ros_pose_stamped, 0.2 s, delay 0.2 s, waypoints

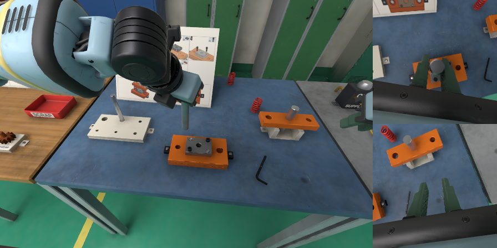R 489 -326 200, 53 -8 -84, -14 -99 0, 24. L 527 50 202, 55 -22 -81, -38 -93 0, 19. Base. Head 7 46. Camera 196 10 457, 69 8 -72, 12 -99 0
right_pose: {position: {x: 0.4887, y: -0.3259, z: 0.1996}, orientation: {x: 0.958, y: -0.067, z: 0.279, w: 0.021}}
right_gripper: {position: 0.0241}
left_pose: {position: {x: 0.5272, y: 0.0501, z: 0.2020}, orientation: {x: 0.933, y: -0.183, z: 0.305, w: 0.060}}
left_gripper: {position: 0.0195}
base: {forward: 0.0000, left: 0.0000, turn_left: 0.000}
head: {pan: 0.120, tilt: 0.798}

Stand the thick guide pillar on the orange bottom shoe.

right_pose: {position: {x: 0.4887, y: -0.3253, z: 0.2003}, orientation: {x: 0.958, y: -0.067, z: 0.279, w: 0.021}}
left_pose: {position: {x: 0.5181, y: -0.0416, z: 0.1720}, orientation: {x: 0.913, y: -0.266, z: 0.297, w: 0.085}}
left_gripper: {position: 0.0000}
base: {forward: 0.0003, left: 0.0000, turn_left: 0.001}
head: {pan: 0.118, tilt: 0.797}
